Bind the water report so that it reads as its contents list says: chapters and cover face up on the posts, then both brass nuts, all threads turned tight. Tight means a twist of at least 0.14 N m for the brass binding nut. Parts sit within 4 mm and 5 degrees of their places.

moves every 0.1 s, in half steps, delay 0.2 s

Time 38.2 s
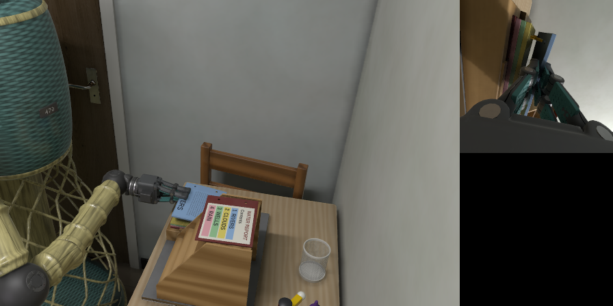C533 R472720523598508483508400499005e391705415

R500500502503500516500
hold
hold
R500500500
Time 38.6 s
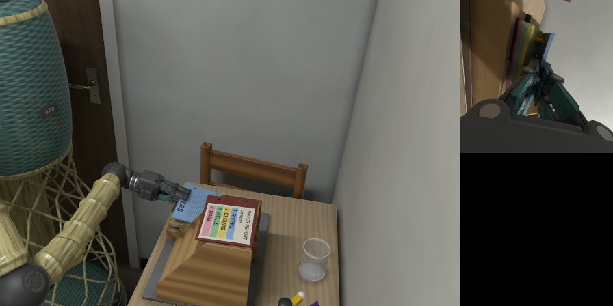C533 R472720523597520483519402497005e391705415

hold
R500500500500500500510
R500498500500500500506
R500494500
hold
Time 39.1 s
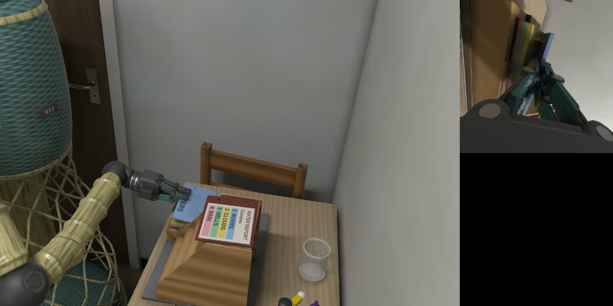C533 R472720523597520483519402497016e391705414

hold
hold
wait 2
R482498503e488510502
R461496507
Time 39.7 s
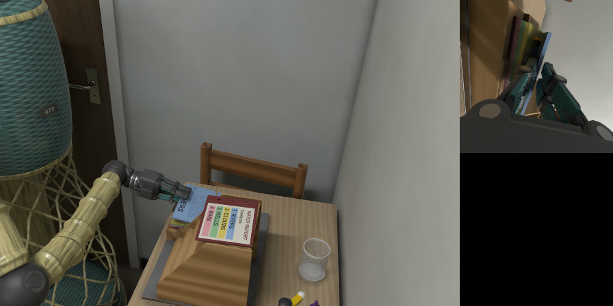C533 R472719523597519483519402497012e391704414

R441492510
R432484505500498498500
R443472473501490494500e465482447
R458458440500480490500e451446401
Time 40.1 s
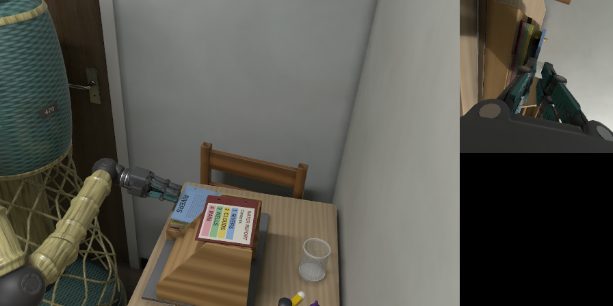C533 R459716524597519485519402497012e387707414

R470448416500474486500e442416374
R479446408499474484507e435396367
R486446407500472486500e424384371
R493446408500472486500
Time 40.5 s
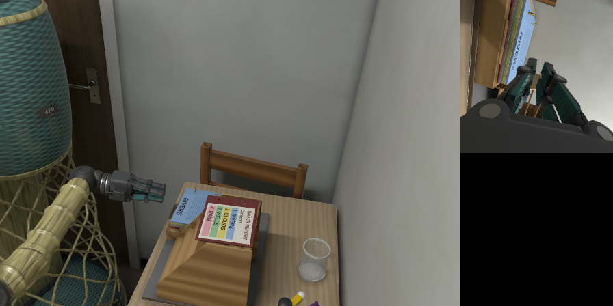C533 R453705506600509503509400500016e375691389

R504452404500474488500
R516458402501478492500
R532464401501480494500
R545468405501480496500e421410450
